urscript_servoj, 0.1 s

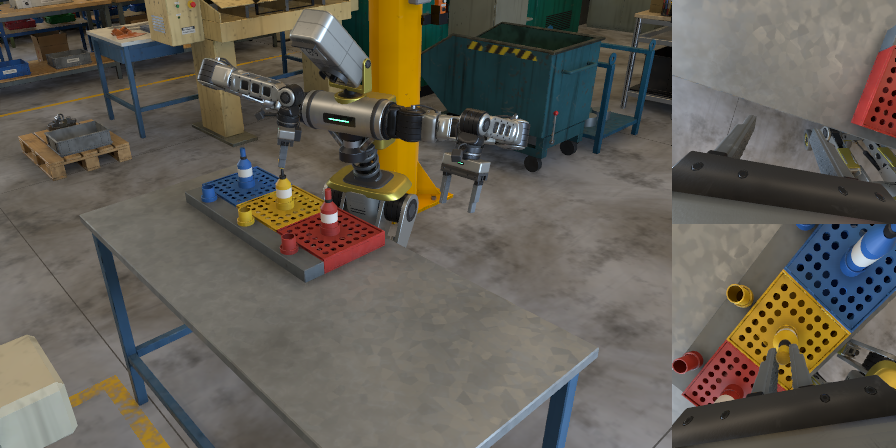R joints 124 29 -96 128 -66 91 -31, 295 -96 196, 12 -16 -98, -80 -59 0, 17. L joints 96 102 -72 110 -82 98 -3, 323 484 202, 25 -5 -97, -21 -98 0, 75. Torso joints 374. Base. Camera 1658 986 904, -74 -48 -47, -53 85 -4
servoj([2.1555, 0.5034, -1.6759, 2.2312, -1.1603, 1.5897, -0.5411]) # right
rq_move(216) # right
servoj([1.6703, 1.7811, -1.2533, 1.9161, -1.4295, 1.7051, -0.0526]) # left
rq_move(81) # left
set_torso([0.374])
set_base([0.000, 0.000, 0.0000])

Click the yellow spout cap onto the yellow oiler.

servoj([2.1465, 0.4981, -1.6832, 2.2378, -1.1730, 1.5807, -0.5318]) # right
rq_move(233) # right
set_base([0.000, 0.000, -0.0003])
